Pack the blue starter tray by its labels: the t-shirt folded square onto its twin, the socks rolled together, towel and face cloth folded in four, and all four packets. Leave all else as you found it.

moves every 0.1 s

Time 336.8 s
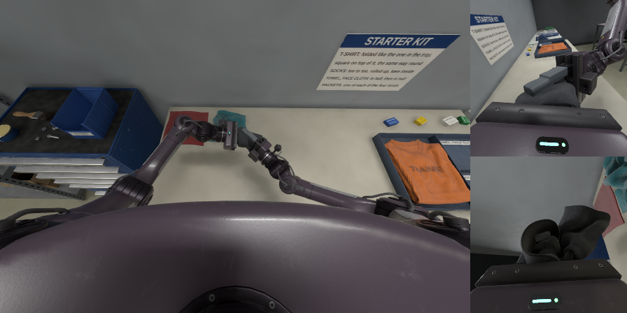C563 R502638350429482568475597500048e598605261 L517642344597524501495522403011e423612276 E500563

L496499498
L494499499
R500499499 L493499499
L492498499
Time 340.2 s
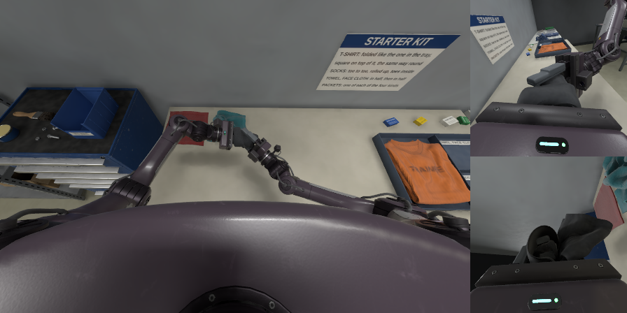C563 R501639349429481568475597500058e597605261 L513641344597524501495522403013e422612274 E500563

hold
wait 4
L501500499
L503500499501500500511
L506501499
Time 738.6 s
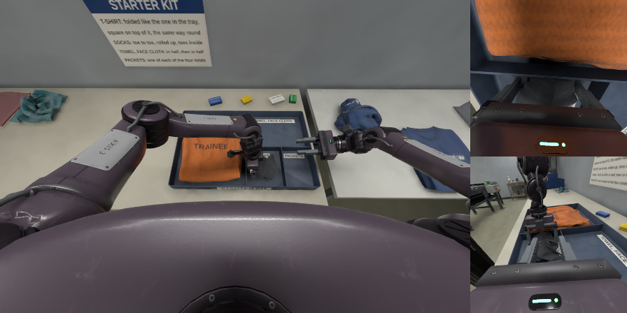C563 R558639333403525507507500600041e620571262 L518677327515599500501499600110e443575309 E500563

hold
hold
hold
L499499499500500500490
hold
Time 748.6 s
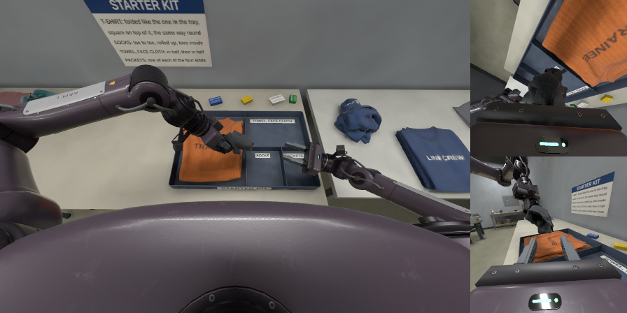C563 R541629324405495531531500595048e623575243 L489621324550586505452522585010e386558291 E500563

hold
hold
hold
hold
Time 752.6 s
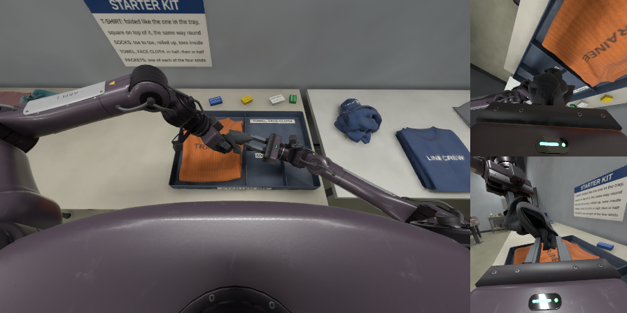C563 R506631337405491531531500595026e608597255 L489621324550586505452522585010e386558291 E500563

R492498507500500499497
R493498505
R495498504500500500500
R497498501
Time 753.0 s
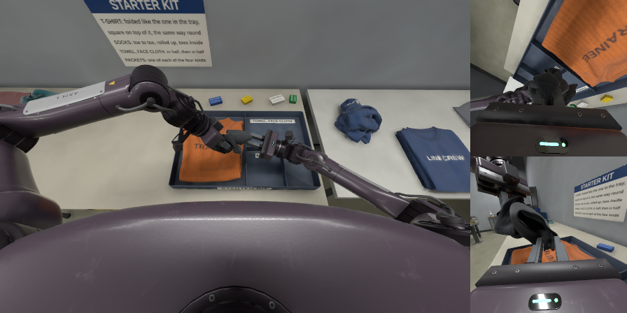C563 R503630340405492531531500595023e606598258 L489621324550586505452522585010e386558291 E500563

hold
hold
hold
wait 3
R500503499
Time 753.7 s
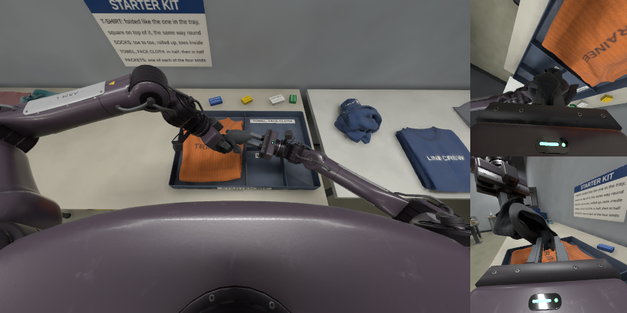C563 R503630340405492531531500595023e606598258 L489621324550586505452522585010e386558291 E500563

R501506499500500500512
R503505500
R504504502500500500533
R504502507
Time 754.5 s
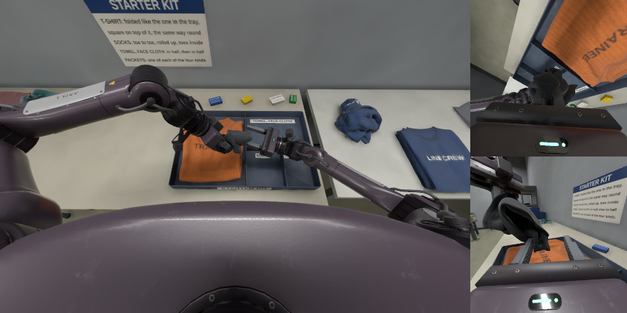C563 R505632344405492531531494595062e605598260 L489621324550586505452522585010e386558291 E500563

R499494499513501496500
R497491499514501496500
R496490499513501495500
R496491500511501496500
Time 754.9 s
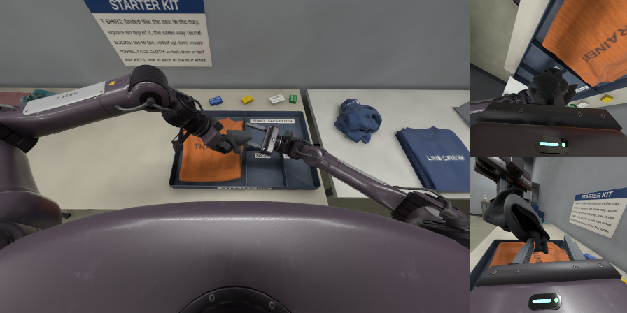C563 R504629345405492531532473591062e606596262 L489621324550586505452522585010e386558291 E500563

R497493499508501498500
R498495499504501499500
hold
hold
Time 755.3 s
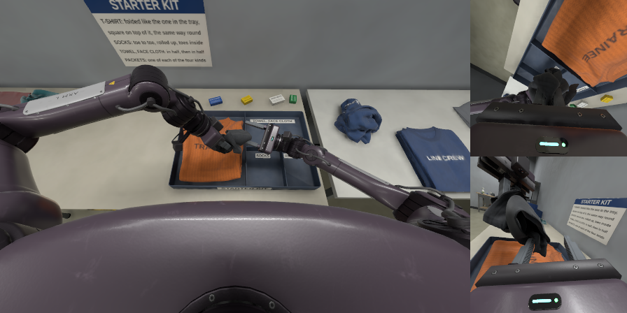C563 R503627345405492531532466588062e607596262 L489621324550586505452522585010e386558291 E500563

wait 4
R499500498500500500476
R498499497
R496499497500500500460
R493499497500500500460
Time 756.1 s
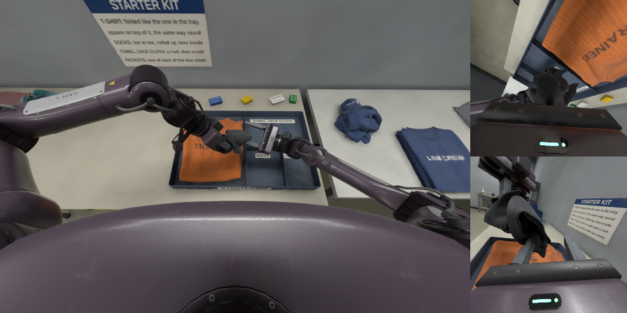C563 R502627344405492531532466588060e606596262 L489621324550586505452522585010e386558291 E500563

R490500498500500500460
R493499499500500500467
R497499499
hold
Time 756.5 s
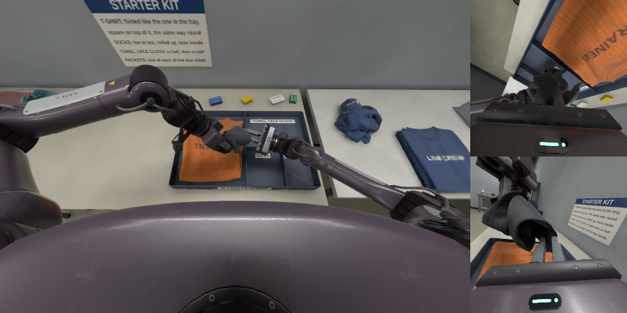C563 R500627344405492531532466588012e605597262 L489621324550586505452522585010e386558291 E500563

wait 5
R501499500
hold
hold
hold
R500499498501500500495
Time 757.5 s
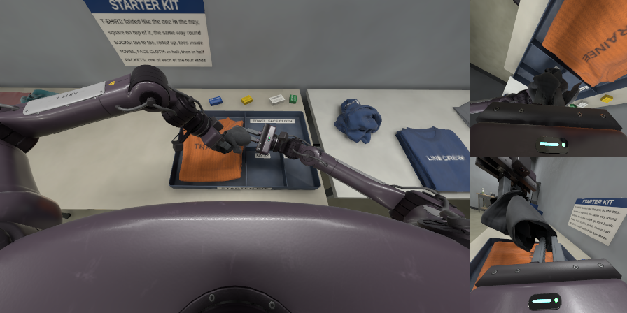C563 R500627344405492531532466588012e605597262 L489621324550586505452522585010e386558291 E500563

hold
R499500499
R499500499500500500497
hold
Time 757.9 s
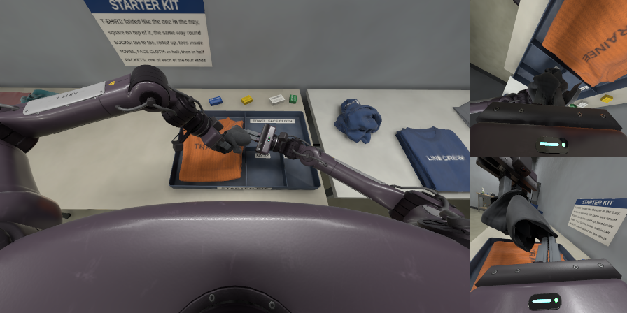C563 R500628344405492531532466588003e605597262 L489621324550586505452522585010e386558291 E500563

R500499499
hold
R500499499500500500497
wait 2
R503500498
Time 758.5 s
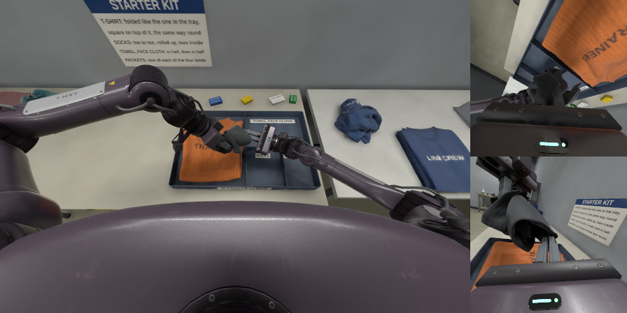C563 R500627344405492531532466588003e605597262 L489621324550586505452522585010e386558291 E500563

R507500496
R510501494e504499494
R513501494e504499493
R514502493
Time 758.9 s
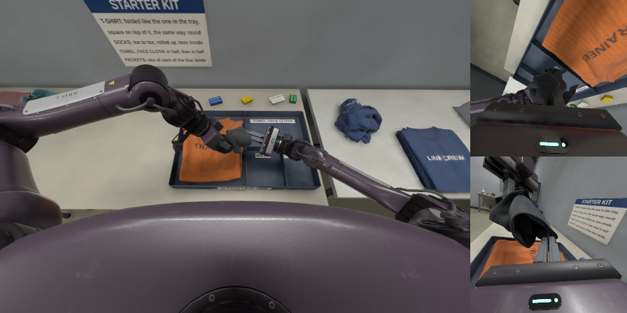C563 R504628342405492531532466588003e607596260 L489621324550586505452522585010e386558291 E500563

R514501493
R511501494
R508500496
hold
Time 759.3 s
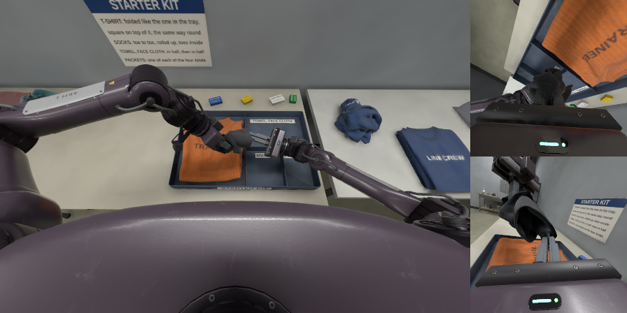C563 R509629341405492531532466588003e610594258 L489621324550586505452522585010e386558291 E500563

hold
hold
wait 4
R500500499500499500500
R500499499499494499500
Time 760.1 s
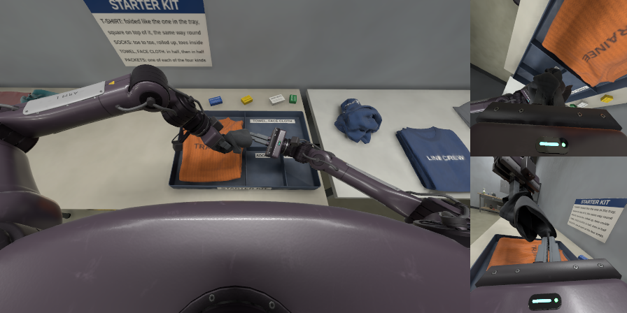C563 R509629341405492531532466588003e610594258 L489621324550586505452522585010e386558291 E500563

R501498499499489499500
R502498500499487499500
R501498500499487499500
R500497499499487498500
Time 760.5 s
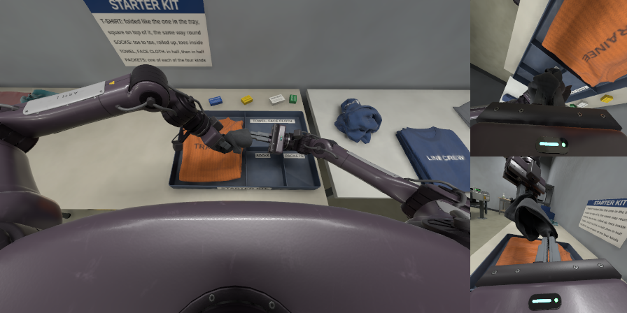C563 R510628341401493514515467593003e609591266 L489621324550586505452522585010e386558291 E500563

R501497499499488498500e495488527 L499499498
R501498499500492499500
hold
hold
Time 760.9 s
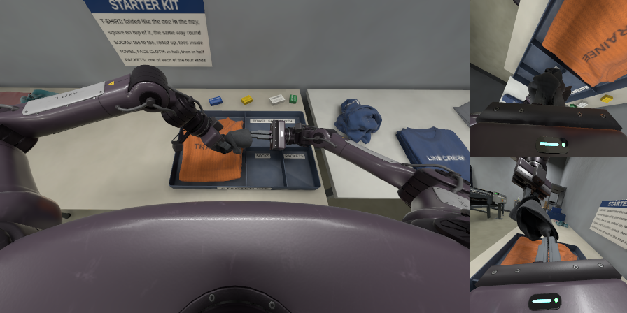C563 R510628341400495502503467594003e608588273 L489621323550586505452522585010e386558291 E500563

hold
hold
R499499502499498500510
R499498506499495499533
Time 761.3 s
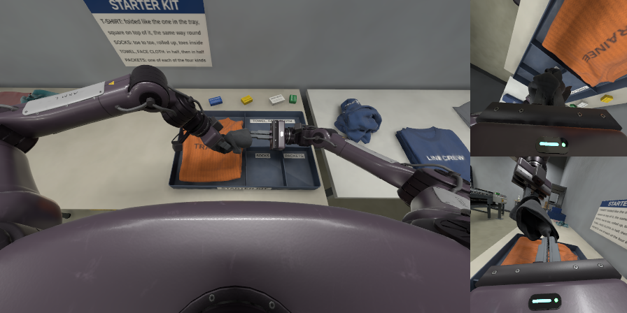C563 R510628341400495501502468595003e607588274 L489621324550586506452522585010e386558291 E500563

R498497509499492499500e490490526
R498497509498491499540e488487529 Le501497501
R496497505499493499540e489490523
R493498501499495499540
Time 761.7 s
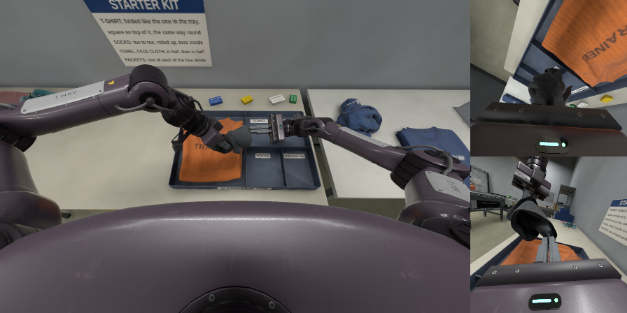C563 R510627345401496490492470595003e603583283 L489621324550587505452522585010e386557291 E500563

R489499497499497499540
R486499497500499499533
R485499497
R486499497
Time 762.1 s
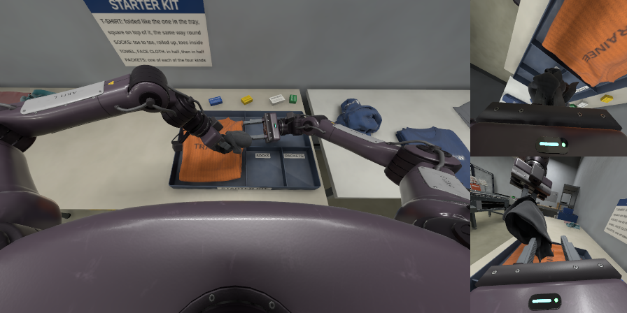C563 R504627344401497487488471595049e601583286 L489621323550586505452522585010e386557291 E500563

R487499497
R487499497
R490499497
R493499497
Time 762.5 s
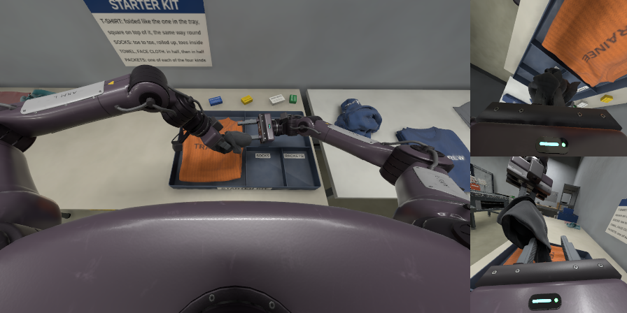C563 R499627344401497487488471595049e599585286 L489621323550586505452522585010e386557291 E500563

hold
R499500498
hold
hold
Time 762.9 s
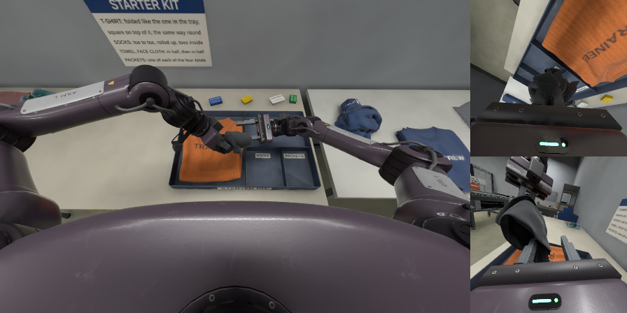C563 R498627343401497487488471595049e599585287 L489621323550586505452522585010e386557291 E500563

R500499499
hold
hold
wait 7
R499500496500500500482
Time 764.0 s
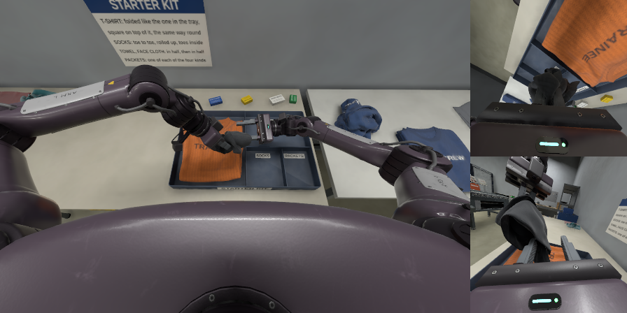C563 R498627343401497487488471595049e599585287 L489621323550586505452522585010e386557291 E500563

R498500492500500500463
R498500490
R499500491
hold
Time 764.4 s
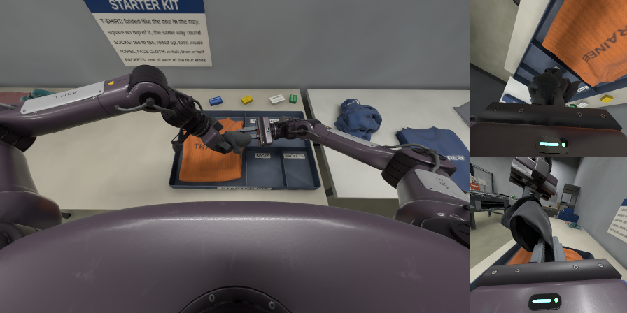C563 R497627340401497487488471595012e600585285 L489621323550586505452522585010e386557291 E500563

R500499497
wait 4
R499500499500500500495
hold
R500499499
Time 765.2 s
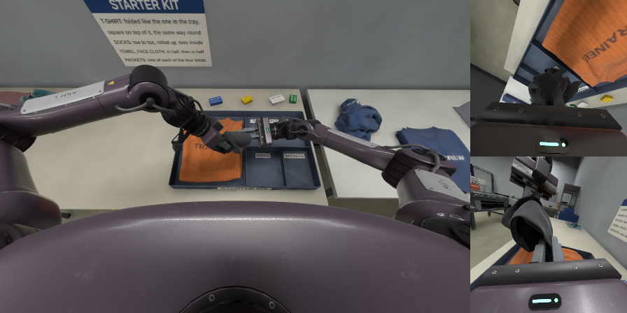C563 R497627340401497487488471595013e600585285 L489621323550586505452522585010e386557291 E500563

hold
R500499499500500500497
hold
hold
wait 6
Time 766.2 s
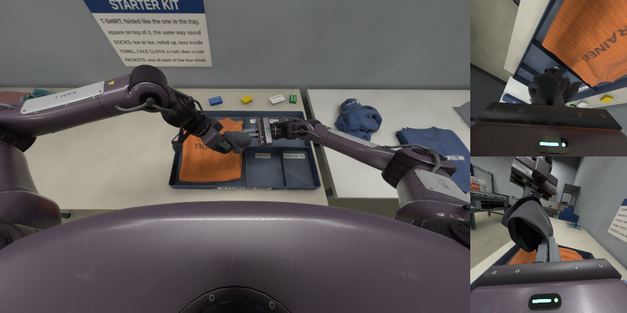C563 R497627340401497487488471595003e600585285 L489621323550586505452522585010e386557291 E500563

R500499498497500500500
R500499498492500500500
R500499497487500499500
R501499497484500498500
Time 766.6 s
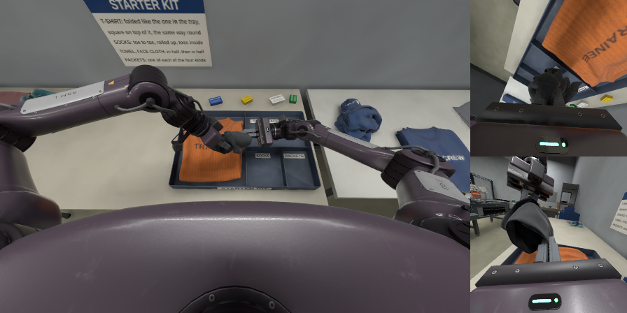C563 R497627340401496487488479597003e600586284 L489621323550586505452522585010e386557291 E500563

R501499497483501498500
R501499497482501498500
R501500497482500498500
R501499498482500498500
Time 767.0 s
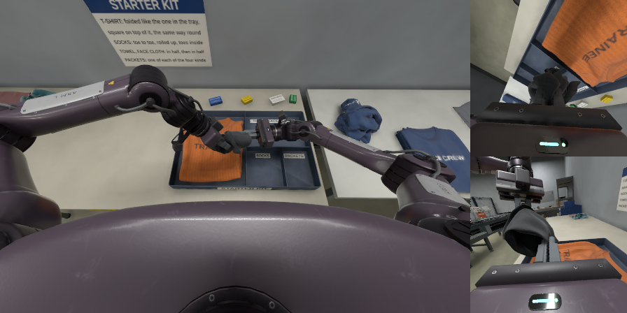C563 R498627339401497489488509599003e601588282 L489621324550586505452522585010e386557291 E500563

R500499498482500498500
R500499497482500498500
R500499497483501499500
R500499497483501499500
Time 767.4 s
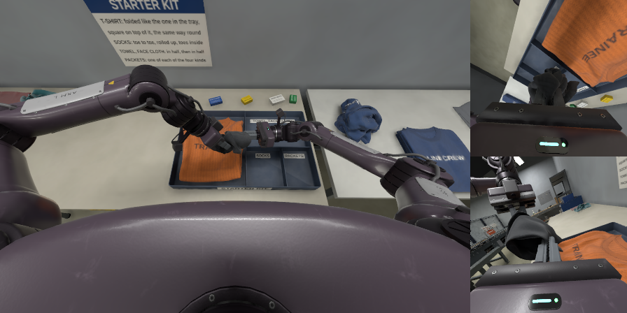C563 R498627338401496490489536593003e601590280 L489621324550586505452522585010e386557291 E500563

R500499497482500498500
R500498497482500498500
R500498497482500498500
R500499497482500498500
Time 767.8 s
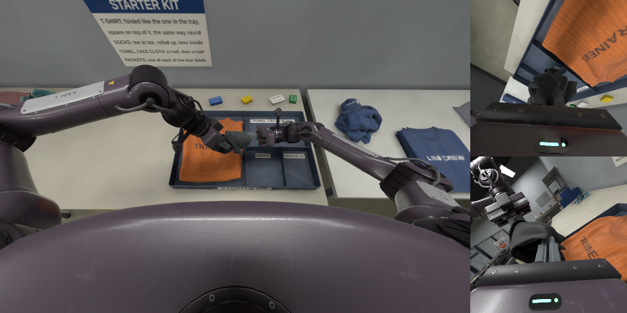C563 R498627337400497491491560579003e601591278 L489621324550586505452522585010e386557291 E500563

R500499498483501499500
R500499497482500499500
R500498496482500499500
R500498497482500499500
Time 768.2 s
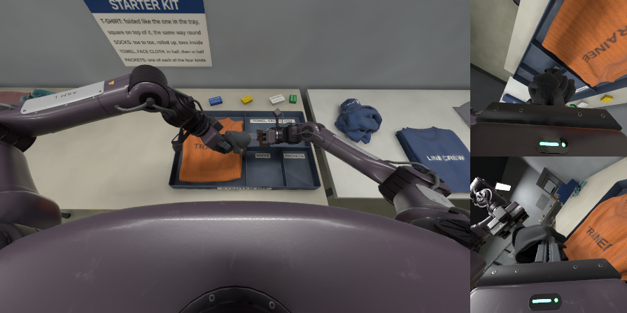C563 R498626337400497493493580560003e601593276 L489621324550586505452522585010e386557291 E500563

R500499497482501499500
R500498497482501499500
R500498496482500499500
R500498497483500499500
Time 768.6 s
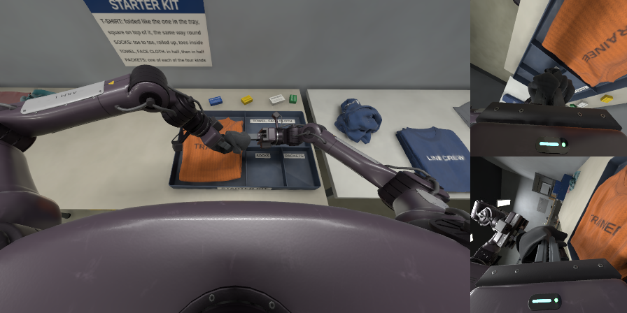C563 R498626336400497494495592539003e601595273 L489621324550586505452522585010e386557291 E500563

R499498497483500500500
R499497497482500500500
R500498497482500499500
R500498497482501499500
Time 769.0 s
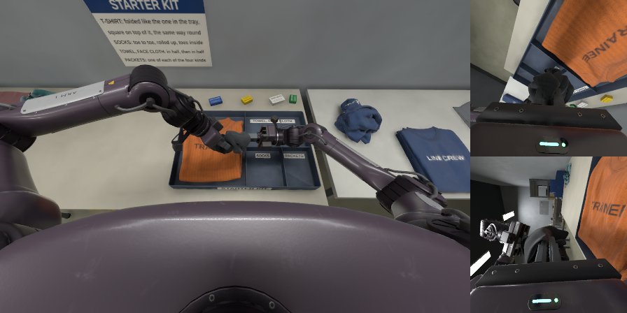C563 R498626335400496496496599510003e601597271 L489621324550586505452522585010e386557291 E500563

R500498497482501499500
R500498496482500499500
R500498497482500500500
R499498497482500500500
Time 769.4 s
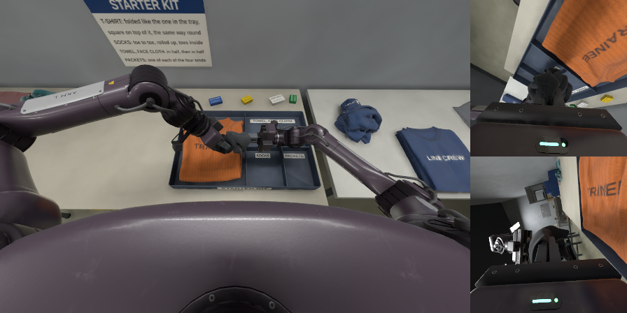C563 R498625334400497497497598482003e600599269 L489621324550586505452522585010e386557291 E500563

R499498497483500500500
R500498497483500500500
R500498497482500500500
R499498497482501500500
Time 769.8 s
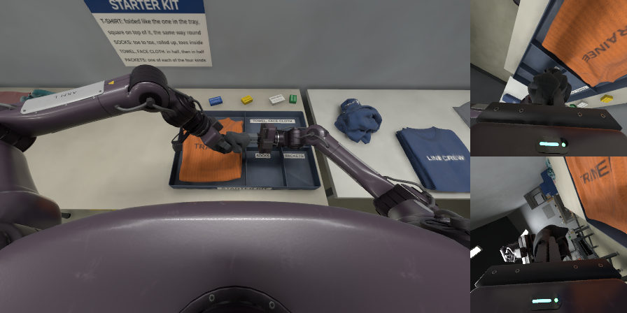C563 R498625334400496498497590456003e600601267 L489621324550586505452522585010e386557291 E500563

R499498497482501500500
R500498497482500500500
R499497497482500500500
R499498498482500500500
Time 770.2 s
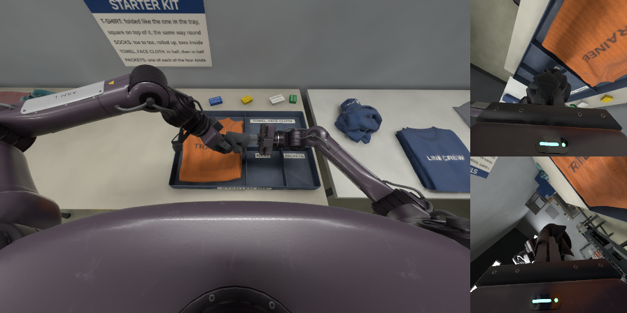C563 R498624333400496500497574433003e599603264 L489621324550586505452522585010e386557291 E500563

R499498498482500500500
R499498497483501500500
R499498497486501500500
R500499497490500500500
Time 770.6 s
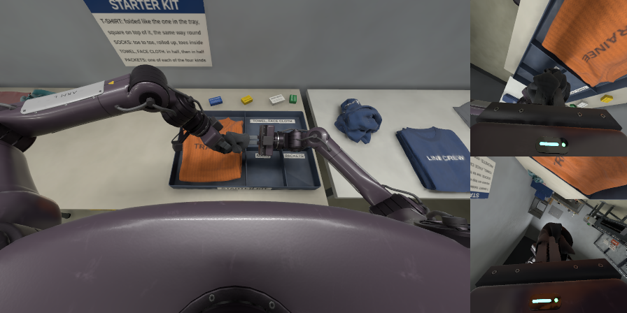C563 R498624332400497502497555417003e598604262 L489621324550586505452522585010e386557291 E500563

R500498498
R500499499499500501500
hold
hold
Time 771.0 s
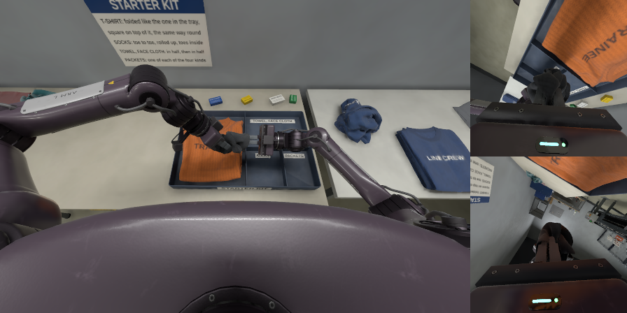C563 R498623332400496502496552415003e597605262 L489621324550586505452522585010e386557291 E500563

hold
hold
R499499498496500500500
R499499498491500500500
R500499498487499500500
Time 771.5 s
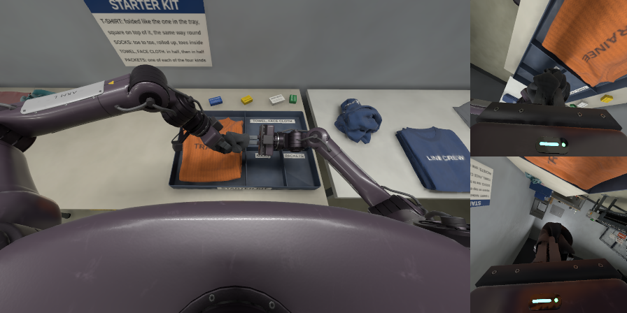C563 R498623332400497502496548412003e597605261 L489621324550586505452522585010e386557291 E500563

R500499497485499500500
R500499497483499500500
R500500497482500501500
R500499498483500501500
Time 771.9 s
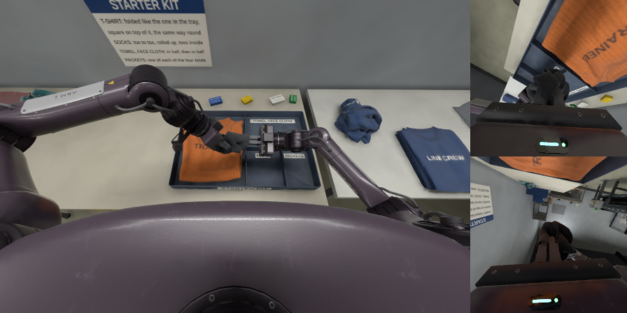C563 R498623332400497502497526404003e596606260 L489621324550586505452522585010e386557291 E500563

R499499497483499501500
R499499497482499500500
R500500497482499500500
R500499497483499501500
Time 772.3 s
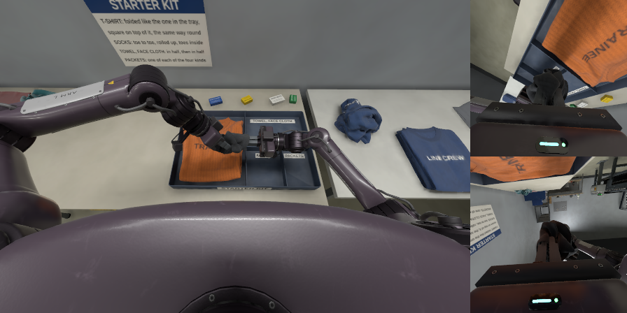C563 R498624331400497502498496400003e595608259 L489621324550586505452522585010e386557291 E500563

R500499498483500501500
R500499498483500501500
R499499497483499501500
R499499497482499500500
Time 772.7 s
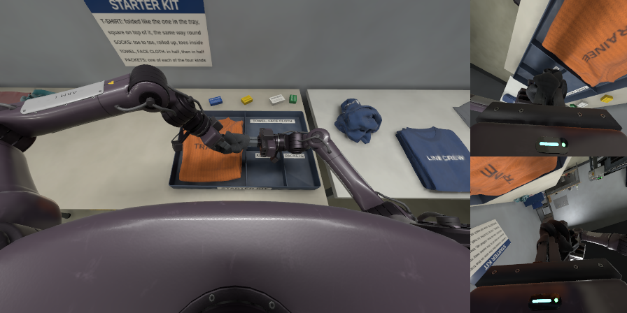C563 R498624330400497502499470404003e593609258 L489621324550586505452522585010e386557291 E500563

R500499498482500500500
R500499498483500501500
R500499497483499501500
R500499497483499501500
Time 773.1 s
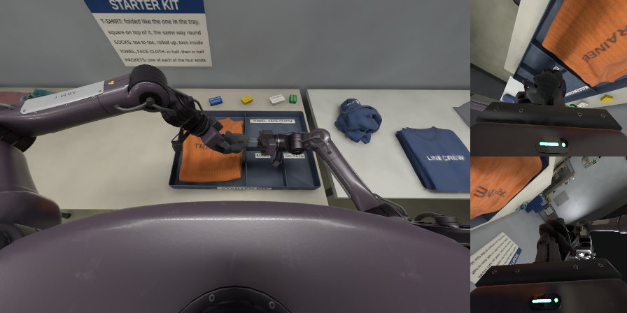C563 R498624330400497502500446416003e591610257 L489621324550586505452522585010e386557291 E500563

R499499498483499500500
R499499498482500500500
R500499498482500501500
R500499498483499501500
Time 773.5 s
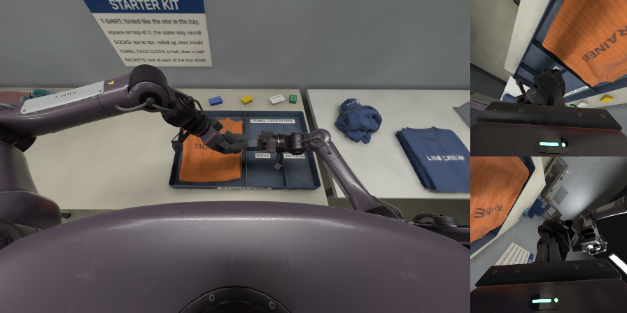C563 R498624329400497502501426433003e590612256 L489621324550586505452522585010e386557291 E500563

R499499498483499501500
R499499498483500500500
R499499498482500500500
R500498498482499501500
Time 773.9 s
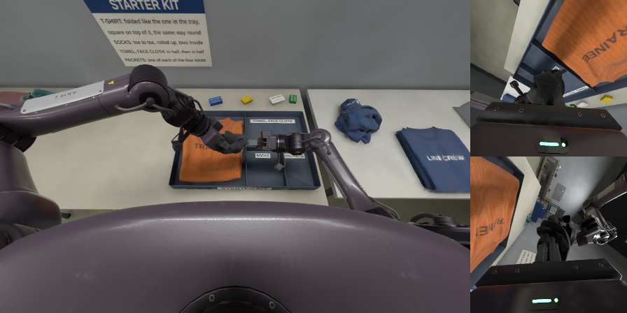C563 R498624329400498502501411455003e588613256 L489621324550586505452522585010e386557291 E500563

R500499498483499501500
R499499498483500501500e502499502
R499499499483500501500
R500499498486500500500
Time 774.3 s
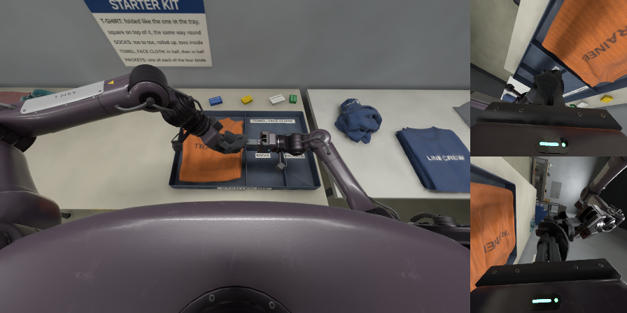C563 R497624328400497502502403476003e588613256 L489621324550586505452523585010e386557291 E500563

R500499499490500500500
R499499498
R499499499498500500500
hold
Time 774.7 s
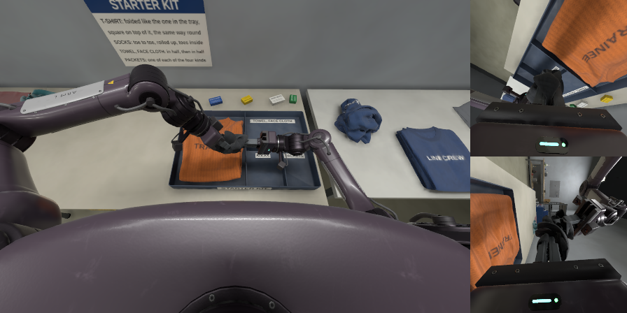C563 R497623328400497502502401488003e587613255 L489621324550586505452523585010e386557291 E500563

hold
hold
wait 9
R500499499507500500500
R499499499515500500500
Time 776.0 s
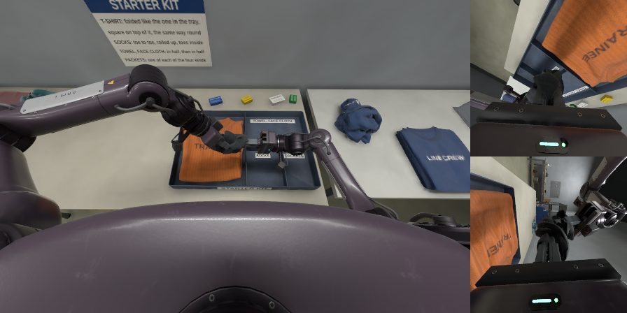C563 R497623328400497501502402481003e588613256 L489621324550586505452523585010e386557291 E500563

R499499499517501500500
R499499499517501500500
R499499499517501500500
R498498499516500500500
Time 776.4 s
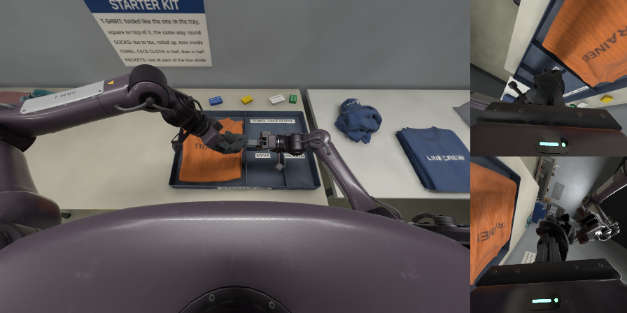C563 R497623329400497502502410456003e589612256 L489621324550586505452522585010e386557291 E500563

R498499499510500500500
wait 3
R500499498500500500510
hold
hold
